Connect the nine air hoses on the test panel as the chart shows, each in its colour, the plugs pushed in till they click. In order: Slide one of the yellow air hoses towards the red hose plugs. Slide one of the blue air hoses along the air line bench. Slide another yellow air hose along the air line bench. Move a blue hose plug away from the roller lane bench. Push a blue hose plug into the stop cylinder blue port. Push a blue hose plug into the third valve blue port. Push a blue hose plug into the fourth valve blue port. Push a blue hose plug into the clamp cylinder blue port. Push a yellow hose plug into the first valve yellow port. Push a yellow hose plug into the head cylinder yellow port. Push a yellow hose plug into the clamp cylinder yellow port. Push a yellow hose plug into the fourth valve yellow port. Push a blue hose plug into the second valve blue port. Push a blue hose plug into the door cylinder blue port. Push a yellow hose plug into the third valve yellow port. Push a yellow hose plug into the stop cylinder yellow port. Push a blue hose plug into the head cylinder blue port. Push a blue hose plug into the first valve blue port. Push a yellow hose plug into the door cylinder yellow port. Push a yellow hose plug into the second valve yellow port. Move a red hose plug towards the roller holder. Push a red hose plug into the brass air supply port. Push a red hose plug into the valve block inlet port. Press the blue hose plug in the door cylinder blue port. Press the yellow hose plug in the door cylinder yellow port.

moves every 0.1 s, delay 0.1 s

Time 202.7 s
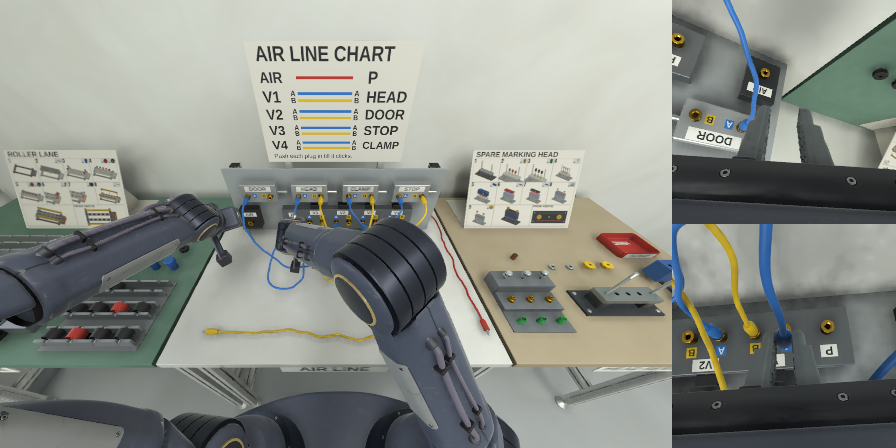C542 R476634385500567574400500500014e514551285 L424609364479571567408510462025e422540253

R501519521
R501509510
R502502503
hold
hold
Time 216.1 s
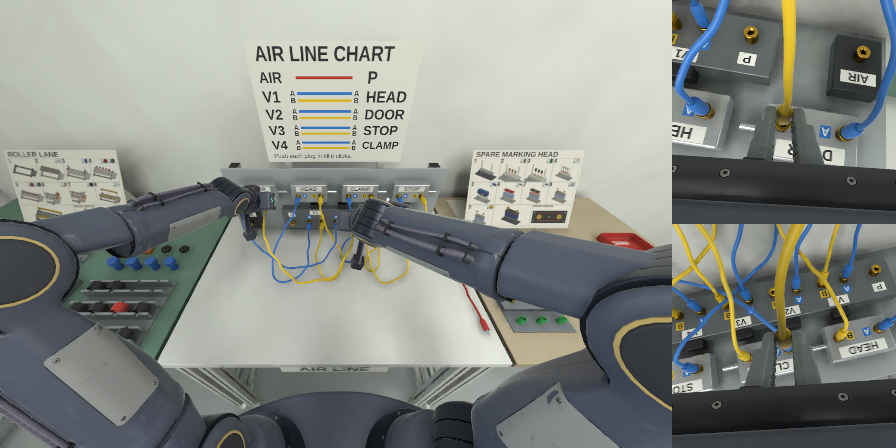C542 R512607367490566574401485499014e556536263 L445612392505566575400509499014e422545278

hold
hold
L500499503500501500500
L500499508
L500499513501501500500
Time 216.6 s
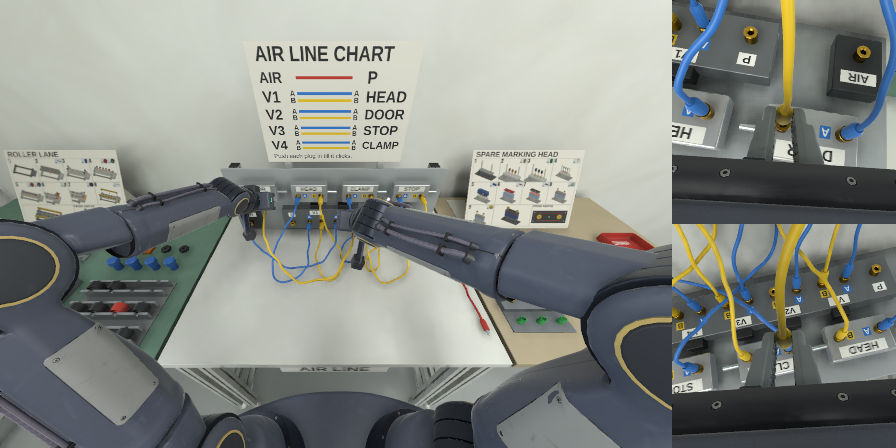C542 R512607367490566574401485499014e556536263 L445612393506566575400509500014e422545278

L501499515
L501499516
L501499517
L501499515
L501499509
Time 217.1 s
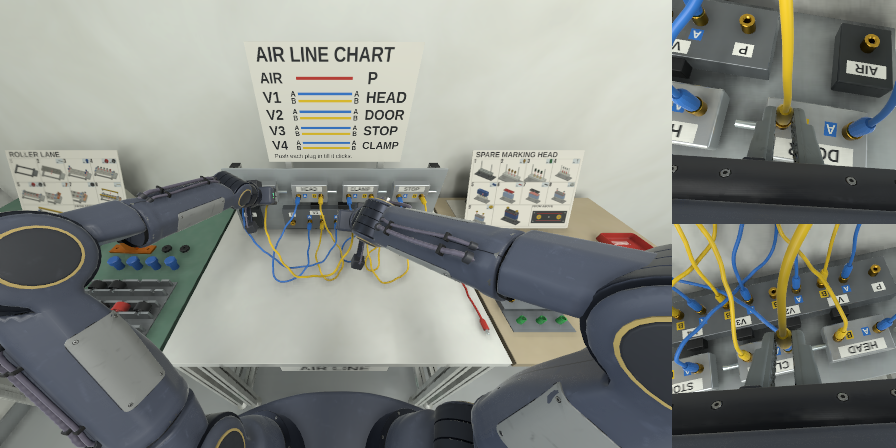C542 R512607368490566574401485499014e556536264 L444612400506567574400509500014e422547285

L501499502
L501499496
L501499494
hold
hold
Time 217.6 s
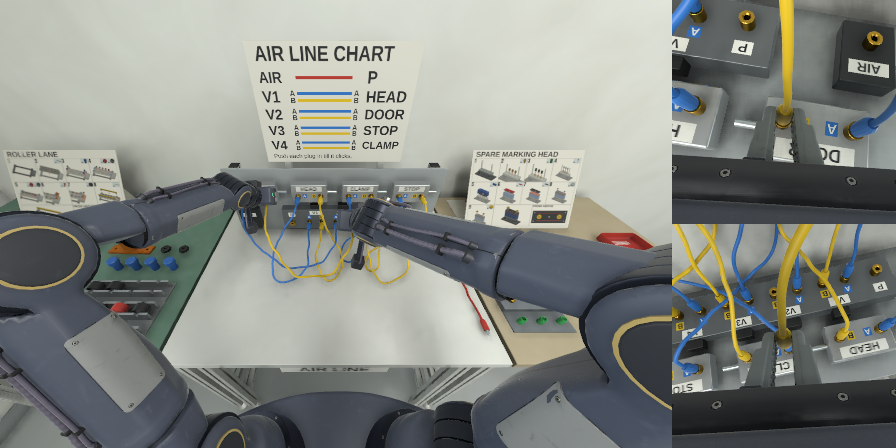C542 R512607367490566574401485499014e556536263 L444612399506566575400509500014e422547283

hold
L502498500
L501498503499500500511
L501498504
hold
